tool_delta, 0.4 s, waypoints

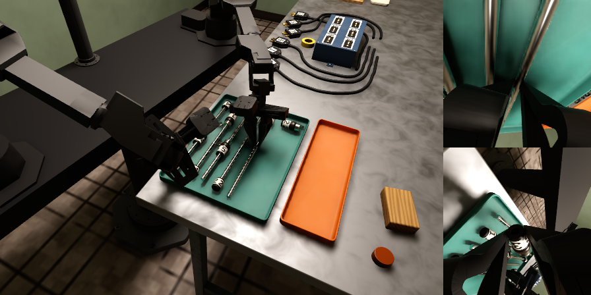R -104 495 462, -6 75 66, -62 -55 56, 22. L 109 567 572, 2 91 -41, 88 -21 -43, 9. Camera 587, 2 72 70, 100 -2 0

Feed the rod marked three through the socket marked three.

R500500500500500500490 L495502482501500500491
